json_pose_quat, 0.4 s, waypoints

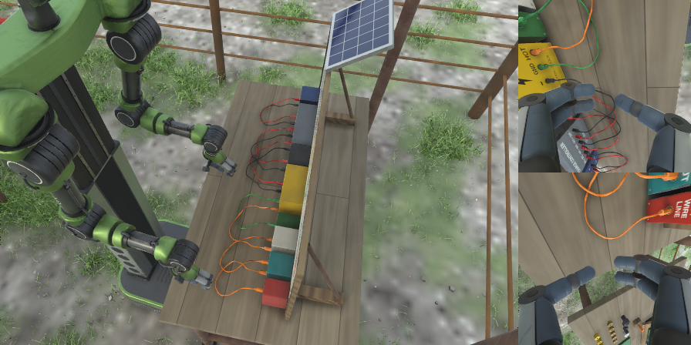R 396 -241 973, 41 -3 -91, 91 1 41, 24, tips 0 -21 130, 12 20 131, -12 20 131. L 325 217 985, 39 0 -92, -90 22 -38, 25, tips 0 22 129, 12 -20 130, -12 -20 130. Base. Camera 696 -557 2248, -16 53 -83, 96 29 0
{"right": {"position": [0.396, -0.241, 0.973], "rotation": [0.159, 0.691, 0.691, 0.140], "gripper": 0.024, "thumb": [0.000, -0.021, 0.130], "index": [0.012, 0.020, 0.131], "middle": [-0.012, 0.020, 0.131]}, "left": {"position": [0.325, 0.217, 0.985], "rotation": [0.154, -0.613, 0.765, -0.125], "gripper": 0.025, "thumb": [0.000, 0.022, 0.129], "index": [0.012, -0.020, 0.130], "middle": [-0.012, -0.020, 0.130]}, "base": [0.000, 0.000, 0.000]}

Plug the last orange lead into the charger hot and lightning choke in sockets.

{"right": {"index": [0.012, 0.021, 0.131], "middle": [-0.012, 0.021, 0.131]}, "left": {"position": [0.292, 0.229, 0.993], "rotation": [0.156, -0.689, 0.693, -0.143], "thumb": [0.000, 0.022, 0.130], "index": [0.012, -0.021, 0.130]}}
